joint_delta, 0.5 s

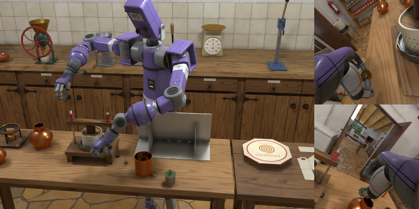R joints 96 95 -99 123 47 -17 41, 449 -330 1101, 43 15 -89, 86 24 46, 32, tips 15 23 125, 24 70 126, 6 70 125, -10 40 66. L joints 83 31 -94 75 66 -36 19, 575 79 921, 1 0 -100, -82 57 -1, 14, tips 17 -26 107, 18 -66 108, 6 -45 63, -10 -43 56. Torso joints 522. Base. Camera 1653 1230 1959, -72 -54 -43, -59 81 -2

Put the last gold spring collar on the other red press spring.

R499500499499500501499501t500501500i500500500m500500500r500500499 L607489531504674406333486t500494497i501509496m500500500r500500500 B500500500
